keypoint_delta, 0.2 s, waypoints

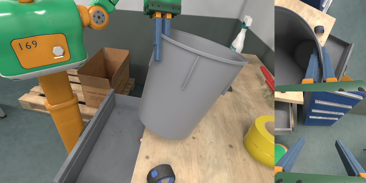R -422 170 170, 46 75 -48, -42 -29 -86, 80. L 62 168 360, 1 87 -50, -95 -15 -28, 7. Camera 1372, 1 61 79, 100 -2 0

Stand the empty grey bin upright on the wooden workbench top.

R500500499500500501500500501 L505563476563510522548498521
